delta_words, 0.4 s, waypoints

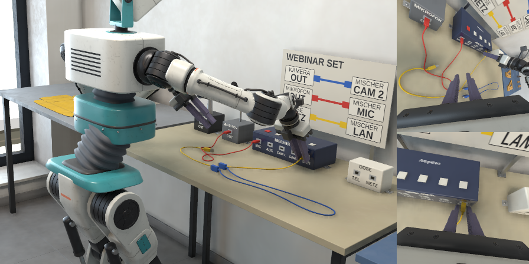R 404 594 1803, 39 86 34, 66 -1 -75, 23. L 62 506 1916, 70 69 -21, 57 -70 -42, 22. Base. Camera 641, 1 27 96, 100 -4 0

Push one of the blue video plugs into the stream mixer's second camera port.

R left 4 up 7 near 3 tipaway 0 open 4 L right 1 down 1 near 3 tipaway 1 cw 2 tipright 1 open 7
